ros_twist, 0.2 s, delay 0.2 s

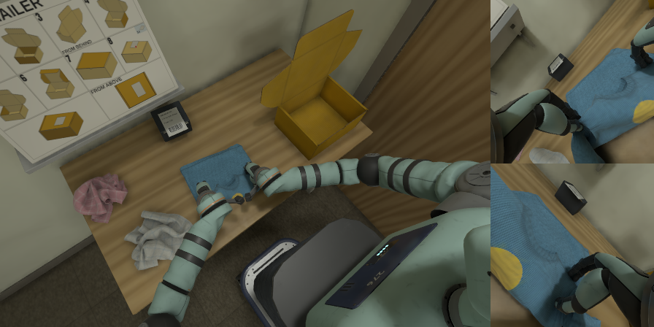R 445 -55 19, 0 0 -100, 98 -21 0, 42, tips 13 12 104, 18 67 105, 4 66 105. L 460 120 82, 0 0 -100, -100 8 0, 0, tips 13 -33 105, 18 -43 106, 3 -41 105. Base. Camera 196 194 897, 32 -28 -91, -60 -80 3

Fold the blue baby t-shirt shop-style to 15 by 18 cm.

right_twist: {linear: {x: 0.000, y: 0.000, z: 0.000}, angular: {x: 0.00, y: 0.00, z: 0.00}}
right_gripper: {position: 0.032}
right_thumb: {thumb_x: 0.000, thumb_y: 0.000, thumb_z: 0.000}
right_index: {index_x: 0.000, index_y: 0.000, index_z: 0.000}
right_middle: {middle_x: 0.000, middle_y: 0.000, middle_z: 0.000}
left_twist: {linear: {x: 0.000, y: 0.000, z: 0.000}, angular: {x: 0.00, y: 0.00, z: 0.00}}
left_gripper: {position: 0.000}
left_thumb: {thumb_x: 0.000, thumb_y: 0.000, thumb_z: 0.000}
left_index: {index_x: 0.000, index_y: 0.000, index_z: 0.000}
left_middle: {middle_x: 0.000, middle_y: 0.000, middle_z: 0.000}
cmd_vel: {linear: {x: 0.000, y: 0.000}, angular: {z: 0.00}}
